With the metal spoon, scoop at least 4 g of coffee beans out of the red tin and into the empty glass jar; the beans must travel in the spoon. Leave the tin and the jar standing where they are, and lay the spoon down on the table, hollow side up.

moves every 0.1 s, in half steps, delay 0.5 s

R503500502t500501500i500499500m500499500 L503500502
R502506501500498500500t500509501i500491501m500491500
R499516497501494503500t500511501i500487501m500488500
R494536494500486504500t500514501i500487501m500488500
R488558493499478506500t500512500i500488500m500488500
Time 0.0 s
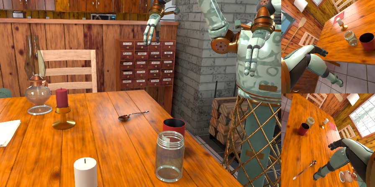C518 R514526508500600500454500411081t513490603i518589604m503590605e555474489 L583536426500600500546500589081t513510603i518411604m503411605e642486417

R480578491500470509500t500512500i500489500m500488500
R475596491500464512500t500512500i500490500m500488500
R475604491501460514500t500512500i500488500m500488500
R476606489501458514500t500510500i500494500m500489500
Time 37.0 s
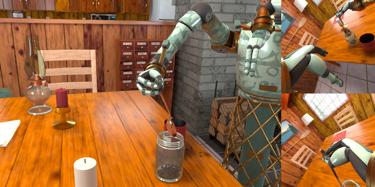C518 R513542394544513411410516458000t515535602i519544605m503541602e551496458 L583536426500600500546500589081t513510603i518411604m503411605e641486417

R495546559551490499500
R494562563554490498500
R495572566556488499500e491532479
R496582569554488498500e487544474
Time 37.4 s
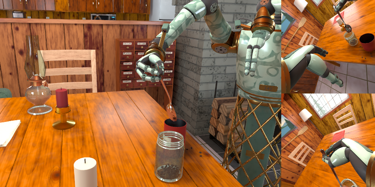C518 R513535398546523415412522458000t515535602i519544605m503541602e555489461 L583536426500600500546500589081t513510603i518411604m503411605e641486418

R496588569551490499500
R494590568549490498500
R494592568547490499500
R494594563544492499500
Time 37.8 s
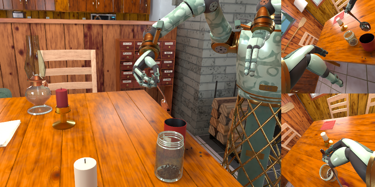C518 R512545411553552432415539464000t515535602i519544605m503541602e556488461 L583536427500600500546500589081t513510603i518411604m503411605e641486417

R496596557539492499500e481576485
R499592547532492500500e483576490
R499588538525494500500e486576497
R500576525515498502500
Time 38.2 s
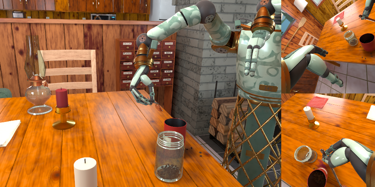C518 R510565426558572462419553475000t515535602i519544605m503541602e552497456 L583536426500600500546500589081t513510603i518411604m503411605e641486417

R503562515506500501500
R503544506503500502500
R505530503502500501500
R503516502
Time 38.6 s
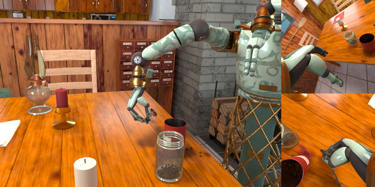C518 R508586440561578488421560486000t515535602i519544605m503541602e548512454 L583536426500600500546500589081t513510603i518411604m503411605e641486417

R503508502
hold
hold
hold
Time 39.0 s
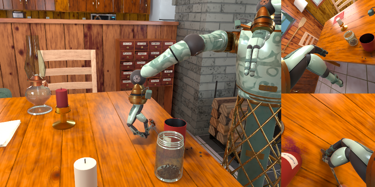C518 R508601443561579495421561490000t515535602i519544605m503541602e546523454 L583536426500600500546500589081t513510603i518411604m503411605e642486417

Rt496487501i500507501m498511504
Rt496482502
Rt496479502i499507501m499512504
Rt497484500i500505500m499506501
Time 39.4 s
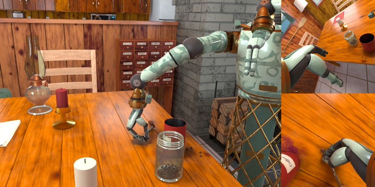C518 R508604443561579495421560490000t515535602i519544605m503541602e545525455 L583536426500600500546500589081t513510603i518411604m503411605e642486417

Rt499494499i501500499m500500499
Rt500500499i501498499m500497499
Rt500503500
hold
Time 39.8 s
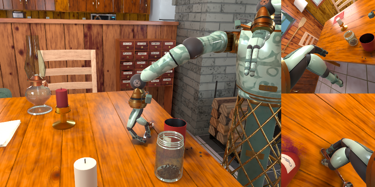C518 R508603443561579495421560490014t512523603i519550606m501550605e545525455 L583536426500600500546500589081t513510603i518411604m503411605e642486417

hold
R500496500t502502501i499510500m502510500
R496492500t502493501i499519500m502515500
R490484501t502487501i499523500m501523500
